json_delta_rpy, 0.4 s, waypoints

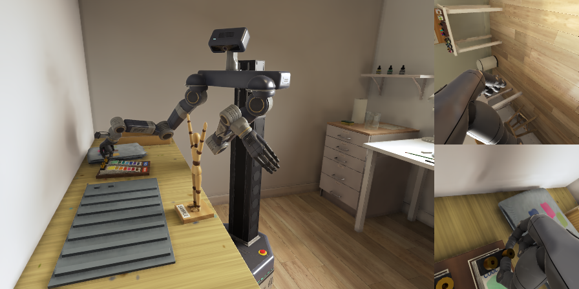R 483 -505 50, 0 0 -100, 12 -99 0, 5, tips 17 33 106, 18 62 109, 7 45 63, -10 42 56, -22 42 51. L 200 342 185, -70 29 -65, -58 -76 29, 96, tips 15 12 123, 21 -106 124, 4 -106 125, -13 -107 122, -28 -104 102. Base. Camera 1057 882 533, -70 -66 -27, -69 72 1

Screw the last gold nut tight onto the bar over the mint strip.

{"right": {"position": {"x": -0.6, "y": -2.0, "z": -0.5}, "rotation": {"roll": 0.3, "pitch": 0.1, "yaw": 47.2}, "grip": 0.09, "thumb": {"thumb_x": 0.1, "thumb_y": -2.4, "thumb_z": -0.1}, "index": {"index_x": -0.1, "index_y": 1.5, "index_z": -0.6}, "middle": {"middle_x": 0.0, "middle_y": -0.5, "middle_z": 2.0}, "ring": {"ring_x": 0.0, "ring_y": -0.8, "ring_z": 1.1}, "little": {"little_x": 0.4, "little_y": 0.0, "little_z": -0.1}}, "left": {"position": {"x": -0.8, "y": -0.2, "z": 0.3}, "rotation": {"roll": -0.1, "pitch": 0.0, "yaw": 0.0}}, "base": {"forward": 0.0, "left": -0.1, "turn_left": 0.0}}
